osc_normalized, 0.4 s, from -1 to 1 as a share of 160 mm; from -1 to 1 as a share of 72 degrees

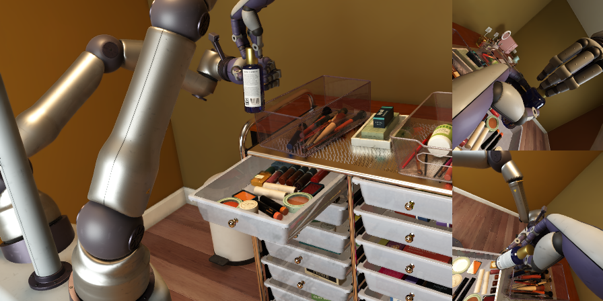R 514 -117 268, 0 0 -100, 27 96 0, 16, tips 6 34 135, 24 65 138, 6 67 139, -13 59 134. L 518 -115 211, -76 -65 0, -65 76 0, 40, tips 19 -22 137, 25 -79 138, 6 -78 139, -14 -76 134. Camera -350 -949 550, 61 68 -39, 70 -70 -14

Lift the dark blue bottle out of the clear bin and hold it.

[0.001, 0.004, 0.000, 0.002, 0.000, 0.111, 0.98, 0.012, -0.003, 0.003, -0.003, -0.007, -0.004, 0.000, 0.013, 0.010, 0.000, 0.000, 0.000, 0.004, -0.002, -0.003, 0.003, -0.004, -0.079, 0.52, -0.016, 0.004, 0.001, 0.000, 0.000, 0.000, 0.000, 0.000, 0.000, 0.000, 0.000, 0.000]
